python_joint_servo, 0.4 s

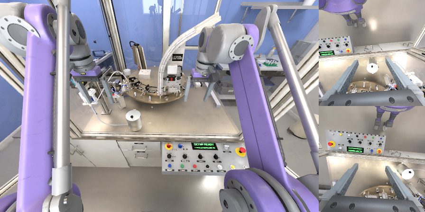R joints -3 11 52 0 84 3, 435 -156 492, 1 0 -100, 0 100 0, 80. L joints 11 5 47 1 84 -12, 377 249 524, 1 0 -100, 0 100 0, 80. Torso joints 321. Camera 40 2 808, 74 1 -68, 2 -100 0
right.servo_j([-0.049, 0.196, 0.906, -0.005, 1.473, 0.049])
right.gripper.move(0.080)
left.servo_j([0.200, 0.090, 0.819, 0.020, 1.472, -0.201])
left.gripper.move(0.080)
torso.move(0.321)

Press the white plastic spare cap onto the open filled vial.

right.servo_j([-0.048, 0.166, 0.967, -0.004, 1.491, 0.048])
left.servo_j([0.198, 0.065, 0.873, 0.016, 1.494, -0.199])
torso.move(0.328)
